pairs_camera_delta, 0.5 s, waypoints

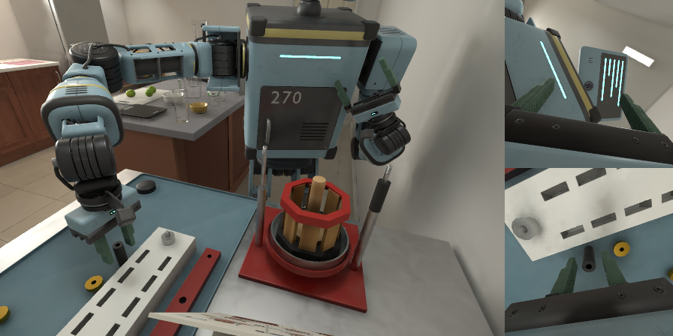R -272 163 503, -3 87 50, -42 44 -79, 42. L 277 -243 642, -57 -77 -29, 65 -20 -73, 110. Base. Camera 1337, 3 -86 -50

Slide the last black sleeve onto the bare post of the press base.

R: position x=+0 y=-1 z=-1 grip=-32 | L: position x=+0 y=+0 z=+0 | base forward=+0 left=+0 turn_left=+0.0
